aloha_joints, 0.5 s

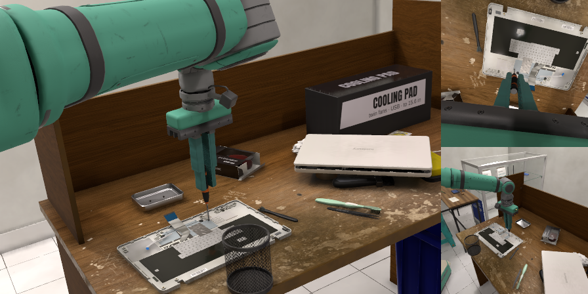R joints 27 90 -110 61 -79 72 159, 803 5 849, 2 2 -100, -80 60 0, 14. Camera -182 -339 1323, 89 28 -36, 26 -96 -9
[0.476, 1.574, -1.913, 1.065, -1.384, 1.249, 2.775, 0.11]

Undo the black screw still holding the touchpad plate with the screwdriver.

[0.459, 1.546, -1.875, 1.004, -1.397, 1.295, 1.934, 0.04]
